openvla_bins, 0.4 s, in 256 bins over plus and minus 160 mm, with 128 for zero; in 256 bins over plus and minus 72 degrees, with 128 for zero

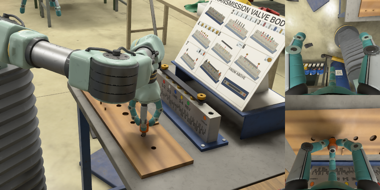R 5 87 1070, -4 88 47, 9 -47 88, 22, tips 0 -19 146, 16 9 146, -18 10 146. L -382 -336 1358, -4 88 47, 79 32 -52, 142, tips 0 82 147, 71 -41 147, -71 -41 147. Base. Camera 644, 4 -88 -48

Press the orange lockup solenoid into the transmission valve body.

173 96 111 128 128 128 13 128 130 127 125 126 126 131 126 126 128 128 128 128 128 128 255 128 128 128 128 128 128 128 128 128 128 128 128
